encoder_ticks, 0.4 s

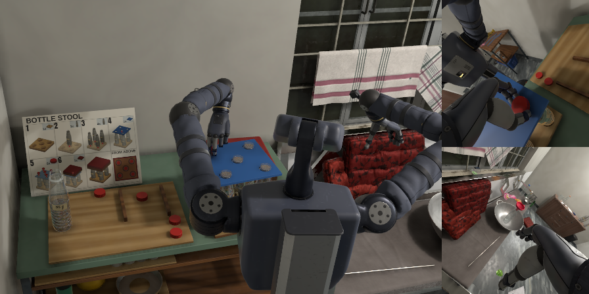R joints 140 54 -131 102 81 -97 104, 520 -399 303, 0 0 -100, 38 -92 0, 96, tips 15 -12 123, 21 106 124, 4 106 125, -12 107 122, -28 104 102. L joints 115 15 -128 55 140 -116 -159, 543 192 249, 0 0 -100, 98 -18 0, 31, tips 31 -23 124, 22 -71 125, 4 -65 124, -10 -43 56, -22 -42 51. Torso joints 651. Base. Camera -1039 299 1255, 84 -7 -53, -5 -100 5
3643,2659,562,3213,2973,942,3229,96,15,-12,123,21,106,124,4,106,125,-12,107,122,-28,104,102,3357,2222,596,2678,3642,723,236,31,31,-23,124,22,-71,125,4,-65,124,-10,-43,56,-22,-42,51,651,0,0,2048

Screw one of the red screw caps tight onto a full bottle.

3643,2660,561,3216,2972,942,3231,96,15,-12,123,21,106,124,4,106,126,-12,107,122,-28,104,102,3406,2198,490,2671,3718,737,190,39,31,-18,124,22,-76,125,4,-70,124,-10,-44,56,-22,-42,51,653,0,0,2048
